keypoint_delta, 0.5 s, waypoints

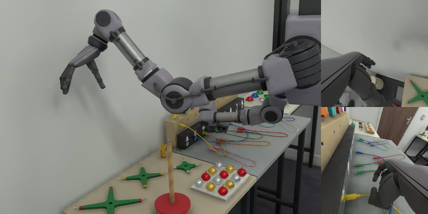R 249 764 1695, -16 94 29, 92 4 38, 6, tips 16 31 108, 22 62 110, 5 44 74, -11 40 66, -27 38 60. L -269 309 1096, 3 99 -10, 98 -1 19, 96, tips 15 12 123, 26 -105 124, 5 -106 125, -16 -106 122, -40 -102 103. Base. Camera 806, -2 34 94, 100 6 0

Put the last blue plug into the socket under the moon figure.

R623517639504491530496489525t500499500i500500500m500500500r500500500l500500500 L500500500500500499500500499 B500500500
